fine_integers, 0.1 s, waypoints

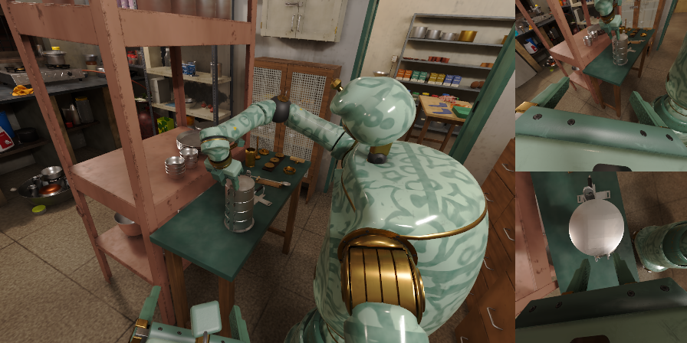R 488 -124 224, -6 -40 -91, -99 17 -1, 42. L 337 353 339, 45 -80 -39, -87 -31 -38, 110. Base. Camera 212 531 689, 23 -83 -50, -95 -30 6
48757,-12382,22385,18026,-21461,4005,4153,33730,35296,33903,17427,-15976,14907,11000,0,0,0

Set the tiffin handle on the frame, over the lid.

48687,-12546,25078,18061,-21469,3992,4153,33640,35288,33940,17484,-16027,14880,11000,-23,-51,-5
